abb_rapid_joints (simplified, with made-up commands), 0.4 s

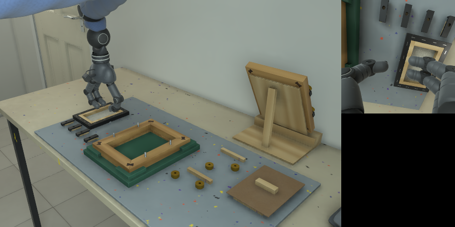R joints 98 10 -112 92 -69 7 72, 752 80 76, -1 0 -100, -16 99 0, 38, tips 0 -31 158, 15 29 160, -15 29 160. Torso joints 719. Base. Camera 154 -921 614, 61 66 -44, 73 -68 -1
MoveAbsJ [97.6,10.3,-112.1,92.2,-69.3,6.8,72.3], v10, fine, tool0;
g_MoveTo 38.2;
Set_thumb [0.0,-31.3,158.4];
Set_index [15.2,29.4,159.7];
Set_middle [-15.2,29.4,160.0];
Set_torso [718.6];
Set_base [0.0,0.0,0.0];

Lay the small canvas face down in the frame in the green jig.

MoveAbsJ [94.2,8.1,-111.7,87.0,-69.1,5.1,79.4], v150, fine, tool0;
g_MoveTo 38.3;
Set_thumb [0.0,-31.2,158.5];
Set_index [15.2,29.5,159.6];
Set_middle [-15.2,29.5,159.9];
Set_base [0.0,0.1,0.0];
